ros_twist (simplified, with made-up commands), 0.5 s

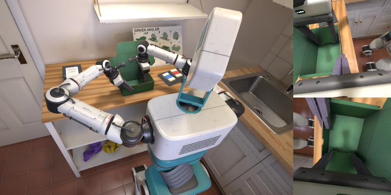R 546 25 47, 1 -6 -100, 100 7 1, 80. L 470 126 58, 5 -61 -79, -100 -7 -1, 3. Base. Camera -276 339 767, 65 -29 -71, -32 -94 9

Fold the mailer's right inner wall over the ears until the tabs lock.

right_twist: {linear: {x: 0.003, y: -0.073, z: -0.039}, angular: {x: -0.11, y: 0.00, z: 0.00}}
right_gripper: {position: 0.080}
left_twist: {linear: {x: 0.000, y: 0.000, z: 0.000}, angular: {x: 0.00, y: 0.00, z: 0.00}}
left_gripper: {position: 0.000}
cmd_vel: {linear: {x: 0.000, y: 0.000}, angular: {z: 0.000}}
